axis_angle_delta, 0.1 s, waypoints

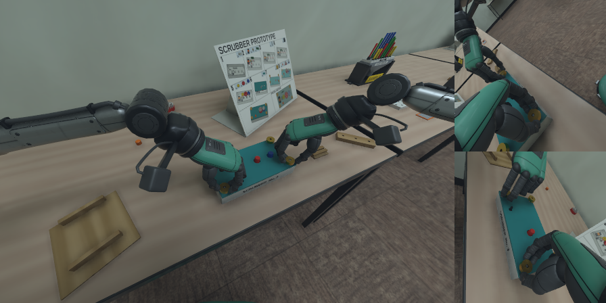R 519 -176 56, -1 1 -100, 28 96 0, 21, tips 15 29 124, 24 65 126, 6 64 125, -10 41 66, -21 39 60. L 433 6 57, -1 0 -100, -13 99 0, 17, tips 15 -30 124, 24 -62 126, 6 -63 125, -10 -40 65, -21 -39 58. Base. Head 0 26. Camera 244 0 370, 69 0 -72, 0 -100 0

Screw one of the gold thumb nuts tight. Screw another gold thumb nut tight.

right position: 0.0 0.0 -0.4; rotation: -0.06 0.00 -1.00 8.5; gripper: 0.2; thumb: 0.2 2.0 -0.7; index: -0.2 -1.3 -0.4; middle: -0.1 -1.3 -0.5; ring: 0.0 0.0 -0.3; little: 0.0 0.0 -0.3
left position: 0.0 0.0 -0.4; rotation: 0.00 0.00 -1.00 8.5; gripper: 0.2; thumb: 0.2 -2.6 -1.1; index: -0.3 1.5 -0.6; middle: -0.1 1.4 -0.7; ring: 0.0 0.0 -0.3; little: 0.1 0.0 -0.3
base: 0.0 0.0 0.0
head: 0.5 0.5
